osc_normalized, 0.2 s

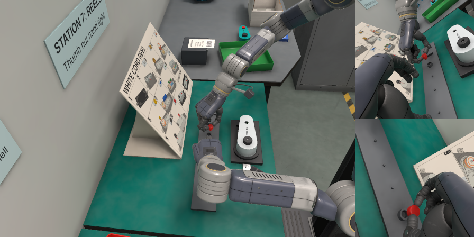R 463 -41 51, 0 0 -100, 77 64 0, 6, tips 18 31 106, 18 61 108, 7 44 67, -10 41 59, -22 40 54. L 452 166 122, 4 -34 -94, -9 94 -34, 65, tips 15 -7 125, 24 -87 126, 7 -86 125, -10 -40 66, -21 -39 60. Base. Camera 459 691 794, 12 -72 -69, -99 -11 -6

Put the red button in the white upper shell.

[-0.129, -0.026, 0.112, 0.000, 0.000, 0.000, 0.95, 0.000, 0.000, 0.000, 0.000, 0.000, 0.000, 0.000, 0.000, 0.000, 0.000, 0.000, 0.000, 0.000, 0.000, 0.000, 0.000, 0.000, 0.000, 0.000, 0.000, 0.000, -0.35, 0.000, 0.000, 0.000, 0.000, 0.000, 0.000, 0.000, 0.000, 0.000, 0.000, 0.000, 0.000, 0.000, 0.000, 0.000, 0.000, 0.000, 0.000]
